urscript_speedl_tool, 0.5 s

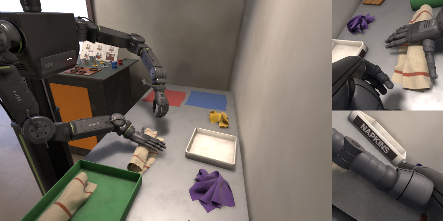R -66 587 684, 32 94 -9, 91 -33 -24, 81, tips 102 1 26, 25 121 81, 4 129 86, -15 120 84, -32 104 71. L -40 471 838, -25 96 7, -48 -19 86, 32, tips 13 -17 104, 18 -61 105, 3 -62 105, -10 -62 102, -23 -64 92. Base. Camera 1383, 1 48 88, 100 -3 0

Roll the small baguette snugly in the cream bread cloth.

speedl(in_tool([0.000, -0.063, -0.057, 0.00, 0.00, 0.00]), a=5) # right
rq_move(0) # right
set_thumb([0.000, 0.000, 0.000]) # right
set_index([0.000, 0.000, 0.000]) # right
set_middle([0.000, 0.000, 0.000]) # right
set_ring([0.000, 0.000, 0.000]) # right
set_little([0.000, 0.000, 0.000]) # right
speedl(in_tool([0.000, 0.000, 0.000, 0.00, 0.00, 0.00]), a=5) # left
rq_move(154) # left
set_thumb([0.000, 0.000, 0.000]) # left
set_index([0.000, 0.000, 0.000]) # left
set_middle([0.000, 0.000, 0.000]) # left
set_ring([0.000, 0.000, 0.000]) # left
set_little([0.000, 0.000, 0.000]) # left
set_base([0.000, 0.000, 0.000])
